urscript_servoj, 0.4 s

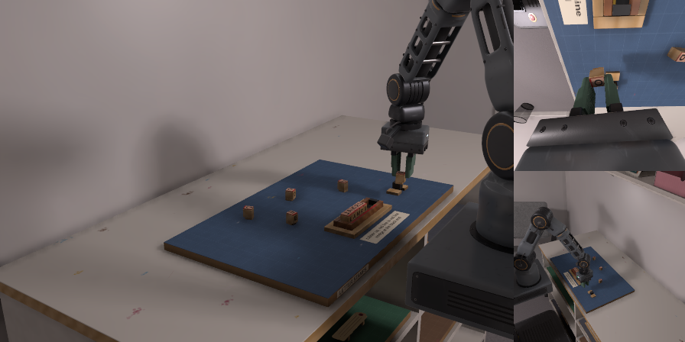R joints 35 21 125 0 34 -134, 360 -211 91, 0 -1 -100, 99 17 0, 19. Torso joints 493. Base. Camera -130 997 546, 57 -75 -33, -81 -59 -3
servoj([0.6111, 0.3664, 2.1752, -0.0029, 0.5934, -2.3457])
rq_move(204)
set_torso([0.493])
set_base([0.000, 0.000, 0.0000])

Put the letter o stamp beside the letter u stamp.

servoj([0.3527, 0.3255, 2.2515, 0.0075, 0.5663, -1.9572])
rq_move(255)
set_base([0.000, 0.000, -0.0002])
